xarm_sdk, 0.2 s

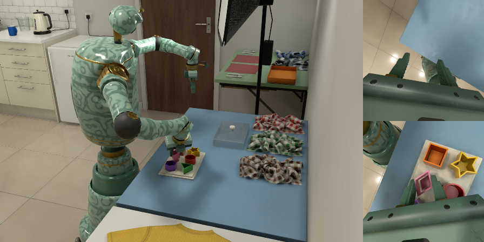R 320 -247 837, -13 49 -86, 97 24 -1, 34. L 441 298 935, 2 0 -100, -1 -100 0, 61. Base. Camera 294 -1613 1638, 4 90 -43, 100 -5 -2
right.set_servo_cartesian([319.9, -246.8, 836.6, -179.7, -30.5, 103.9])
right.set_gripper_position(259)
left.set_servo_cartesian([441.0, 297.6, 934.8, -179.8, -0.9, -0.6])
left.set_gripper_position(469)
base.move(0.0, 0.0, 0.0)

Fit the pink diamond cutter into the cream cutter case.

right.set_servo_cartesian([320.3, -246.8, 831.2, -179.7, -30.5, 103.9])
right.set_gripper_position(239)
left.set_servo_cartesian([441.1, 297.6, 934.8, -179.8, -0.9, -0.6])
